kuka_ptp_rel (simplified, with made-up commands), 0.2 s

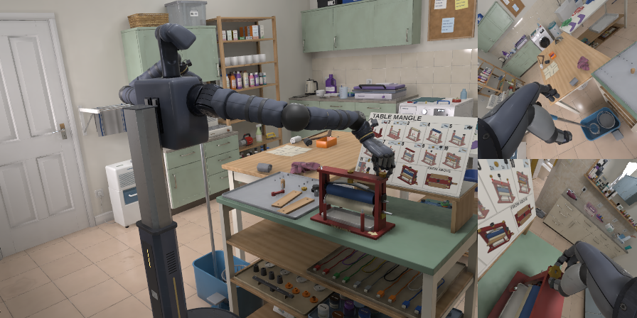R joints 52 75 -61 73 46 -80 96, 472 -682 231, 0 0 -100, -4 -100 0, 11, tips 15 28 124, 15 64 125, 7 44 65, -10 41 58, -21 40 52. L joints 76 83 -38 128 86 -94 42, 410 345 512, 0 1 -100, -100 0 0, 75, tips 15 -2 125, 24 -92 125, 6 -92 126, -10 -40 66, -21 -40 59. Torso joints 903. Base. Camera -815 -1356 701, 63 73 -26, 74 -67 -8

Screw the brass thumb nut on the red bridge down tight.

R: PTP_REL {A1 4.92, A2 -7.60, A3 0.02, A4 -11.54, A5 -0.53, A6 -11.69, A7 12.15}
R: GRIP(0.0)
R: SET_thumb({thumb_x -0.4, thumb_y -4.2, thumb_z 1.8})
R: SET_index({index_x -0.8, index_y 3.8, index_z 2.0})
R: SET_middle({middle_x 0.0, middle_y 0.0, middle_z -1.4})
R: SET_ring({ring_x 0.1, ring_y 0.1, ring_z -1.2})
L: PTP_REL {A1 0.02, A2 0.03, A3 0.05, A4 0.08, A5 0.05, A6 -0.04, A7 0.05}
L: GRIP(75.4)
